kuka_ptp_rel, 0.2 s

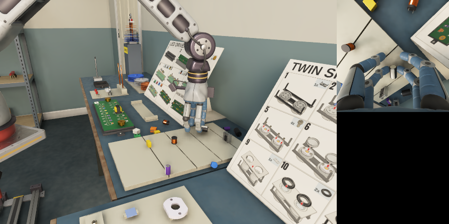R joints 61 44 89 0 46 -62, 598 -548 32, 0 0 -100, 100 1 0, 31, tips 18 -23 146, 18 24 147, -18 15 147, -18 -15 146. Torso joints 361. Base. Camera -45 -692 339, 87 32 -37, 35 -94 0

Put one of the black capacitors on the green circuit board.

PTP_REL {A1 2.51, A2 -1.96, A3 0.36, A4 5.76, A5 3.17, A6 -2.29}
GRIP(30.6)
